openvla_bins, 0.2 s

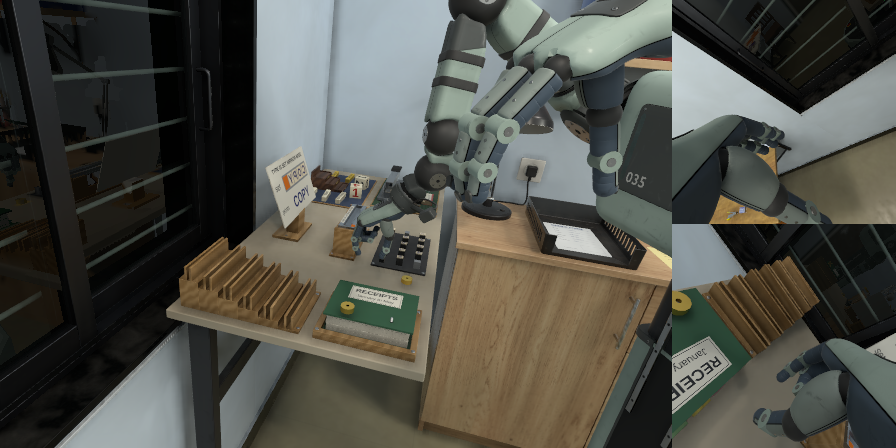R 69 56 851, -8 91 40, -98 -15 14, 21, tips 12 16 104, 13 63 105, 5 36 62, -9 34 55. L 125 -28 265, -8 91 40, 99 1 17, 81, tips 13 10 103, 18 -89 104, 3 -89 105, -11 -90 102. Base. Camera 1315, 8 -91 -40

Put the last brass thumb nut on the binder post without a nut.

134 128 142 132 88 110 65 128 128 128 128 128 128 128 128 128 128 128 128 128 128 127 128 128 128 255 128 128 128 128 128 128 128 128 128 128 128 128 128 128 128
